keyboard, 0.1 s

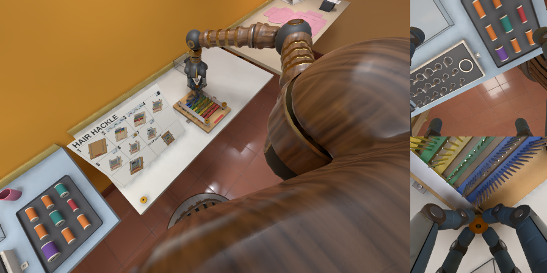R -49 698 745, -1 100 1, -76 -1 65, 23, tips 0 -22 178, 21 0 178, 0 21 178, -21 0 178. L -725 432 -100, 0 100 0, 44 0 90, 195, tips 0 110 179, 110 0 179, 0 -110 179, -110 0 179. Base. Camera 768, 0 88 48, 100 0 0

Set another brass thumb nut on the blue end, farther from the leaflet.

R> x2 thumb 0 -8 3 index 10 0 5 middle 0 11 5 ring -11 0 5
